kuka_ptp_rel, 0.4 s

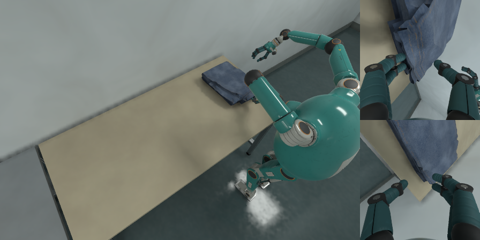R joints 93 69 -89 68 137 -55 -61, 627 -263 188, 27 56 -78, 34 70 63, 50, tips 0 -34 146, 12 33 147, -12 33 147. L joints 116 22 -116 124 -154 77 135, 428 -56 109, 76 -26 -60, 57 -18 80, 58, tips 0 38 146, 12 -37 147, -12 -37 147. Torso joints 472. Base. Camera -20 960 1195, 43 -35 -83, -59 -81 3

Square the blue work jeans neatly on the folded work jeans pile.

R: GRIP(50.4)
L: PTP_REL {A1 -0.39, A2 0.51, A3 0.13, A4 1.19, A5 1.53, A6 -2.86, A7 -2.09}
L: GRIP(58.4)
